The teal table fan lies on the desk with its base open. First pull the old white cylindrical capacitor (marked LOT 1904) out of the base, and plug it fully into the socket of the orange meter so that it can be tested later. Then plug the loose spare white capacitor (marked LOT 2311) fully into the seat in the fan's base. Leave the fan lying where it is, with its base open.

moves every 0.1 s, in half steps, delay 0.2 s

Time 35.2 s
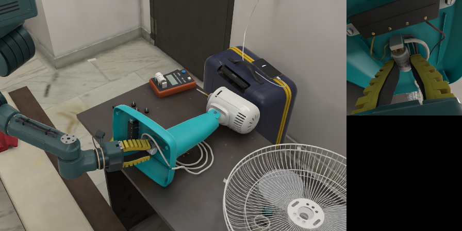C544 R480738460593511535509401507019e362706474

hold
hold
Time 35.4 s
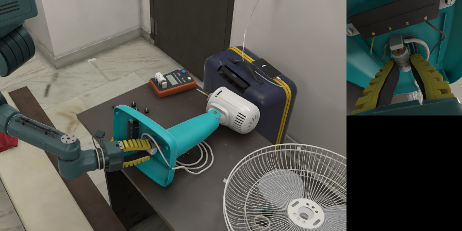C544 R480738460593511535509401507019e362706474

R500500500
R501500498
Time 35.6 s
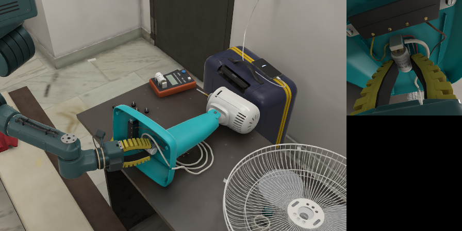C544 R480738460593511535509401507035e362706474

R491498489
R477496477
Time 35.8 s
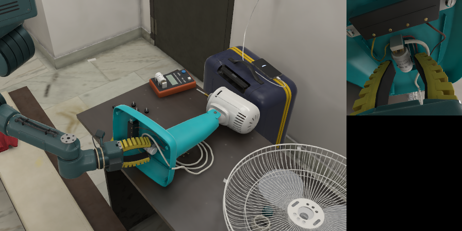C544 R480738460593511535509401507038e362706474

R464490473
R455484473
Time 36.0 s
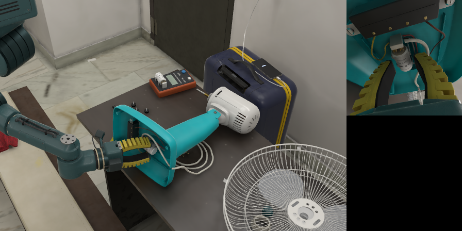C544 R478737459593511535509401507038e363706478

R449482474
R449482474
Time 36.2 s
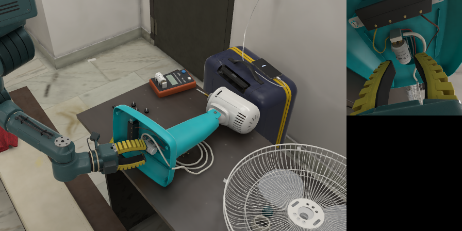C544 R474736456593511534509401508038e366705485

R449480474
R451480476
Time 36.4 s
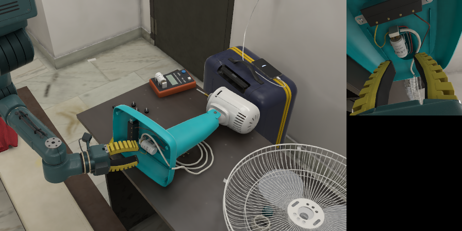C544 R468734453593511534509401507038e372704492

R460484481
R473490484
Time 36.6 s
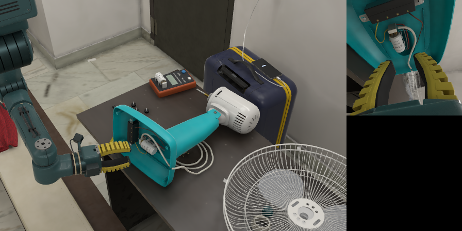C544 R463732450593511534509401507038e380703498

R486494492
R495498496
